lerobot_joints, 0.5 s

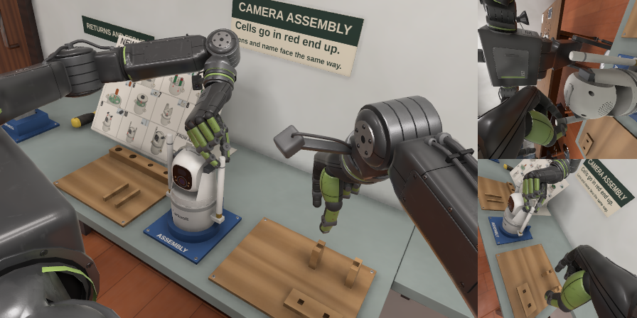R joints 99 60 -82 119 92 -65 14, 437 -160 237, 0 -1 -100, 68 73 0, 24, tips 15 20 125, 15 74 126, 6 44 74, -10 41 66, -21 39 59. L joints 82 31 -72 75 133 -103 -141, 448 74 205, 0 -65 -76, 100 0 0, 2, tips 17 -35 124, 16 -59 126, 6 -45 62, -10 -42 56, -22 -42 51. Torso joints 455. Base. Camera 26 -361 608, 61 56 -55, 71 -70 7
{"right_j1.pos": 98.5, "right_j2.pos": 60.0, "right_j3.pos": -82.3, "right_j4.pos": 118.8, "right_j5.pos": 92.3, "right_j6.pos": -65.3, "right_j7.pos": 13.9, "right_grip.pos": 25, "right_thumb_x.pos": 15.4, "right_thumb_y.pos": 19.6, "right_thumb_z.pos": 124.5, "right_index_x.pos": 15.3, "right_index_y.pos": 74.1, "right_index_z.pos": 126.0, "right_middle_x.pos": 6.2, "right_middle_y.pos": 43.7, "right_middle_z.pos": 74.3, "right_ring_x.pos": -10.3, "right_ring_y.pos": 40.5, "right_ring_z.pos": 65.8, "right_little_x.pos": -21.4, "right_little_y.pos": 39.2, "right_little_z.pos": 59.4, "left_j1.pos": 82.0, "left_j2.pos": 31.0, "left_j3.pos": -72.2, "left_j4.pos": 74.7, "left_j5.pos": 133.2, "left_j6.pos": -102.7, "left_j7.pos": -140.8, "left_grip.pos": 2, "left_thumb_x.pos": 17.2, "left_thumb_y.pos": -34.6, "left_thumb_z.pos": 123.7, "left_index_x.pos": 15.6, "left_index_y.pos": -59.1, "left_index_z.pos": 126.1, "left_middle_x.pos": 6.4, "left_middle_y.pos": -44.8, "left_middle_z.pos": 62.3, "left_ring_x.pos": -10.0, "left_ring_y.pos": -42.2, "left_ring_z.pos": 56.1, "left_little_x.pos": -21.9, "left_little_y.pos": -41.9, "left_little_z.pos": 51.1, "t1.pos": 454.9, "forward.pos": 0.0, "left.pos": 0.0, "turn_left.pos": 0.0}

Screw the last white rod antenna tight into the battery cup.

{"right_j1.pos": 98.4, "right_j2.pos": 60.1, "right_j3.pos": -82.3, "right_j4.pos": 118.9, "right_j5.pos": 92.1, "right_j6.pos": -65.1, "right_j7.pos": 13.9, "right_grip.pos": 25, "right_thumb_x.pos": 15.4, "right_thumb_y.pos": 19.8, "right_thumb_z.pos": 124.5, "right_index_x.pos": 15.2, "right_index_y.pos": 74.5, "right_index_z.pos": 125.9, "right_middle_x.pos": 6.1, "right_middle_y.pos": 43.9, "right_middle_z.pos": 74.5, "right_ring_x.pos": -10.3, "right_ring_y.pos": 40.5, "right_ring_z.pos": 66.0, "right_little_x.pos": -21.0, "right_little_y.pos": 39.2, "right_little_z.pos": 59.3, "left_j1.pos": 79.6, "left_j2.pos": 43.8, "left_j3.pos": -71.8, "left_j4.pos": 94.6, "left_j5.pos": 130.0, "left_j6.pos": -77.2, "left_j7.pos": -119.2, "left_grip.pos": 11, "left_thumb_x.pos": 15.2, "left_thumb_y.pos": -28.9, "left_thumb_z.pos": 123.8, "left_index_x.pos": 15.2, "left_index_y.pos": -65.9, "left_index_z.pos": 125.3, "left_middle_x.pos": 6.4, "left_middle_y.pos": -43.6, "left_middle_z.pos": 70.4, "left_ring_x.pos": -10.0, "left_ring_y.pos": -40.0, "left_ring_z.pos": 63.5, "left_little_x.pos": -21.2, "left_little_y.pos": -39.5, "left_little_z.pos": 57.1, "t1.pos": 456.1, "forward.pos": 0.1, "left.pos": 0.1, "turn_left.pos": 0.0}
